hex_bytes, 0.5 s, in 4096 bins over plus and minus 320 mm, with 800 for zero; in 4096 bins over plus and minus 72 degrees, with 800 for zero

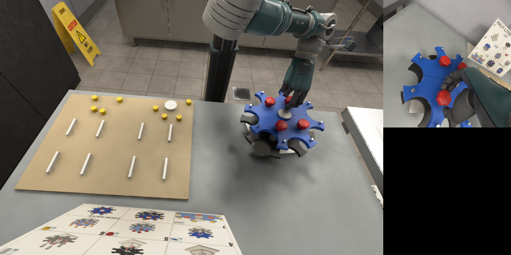R 358 457 462, 3 100 8, -29 8 -95, 31, tips 2 24 123, 27 67 125, 7 73 126, -10 42 56, -22 42 51. Base. Camera 611, 3 81 59, 100 -4 0

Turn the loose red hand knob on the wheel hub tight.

8038038017F57D567797483C80880D7F28108068027E98008017FD8268037F9820800800800
